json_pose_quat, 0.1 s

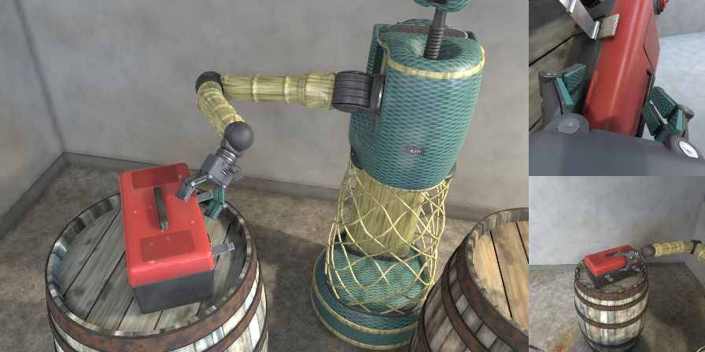R 603 -602 1026, 75 -35 -56, 30 -57 76, 100. Camera 1505 -243 1894, -77 -15 -62, -20 98 1
{"arm": {"position": [0.603, -0.602, 1.026], "rotation": [0.337, 0.823, 0.318, 0.328], "gripper": 0.100}}

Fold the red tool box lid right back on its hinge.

{"arm": {"position": [0.606, -0.608, 1.021], "rotation": [0.338, 0.823, 0.318, 0.328]}}
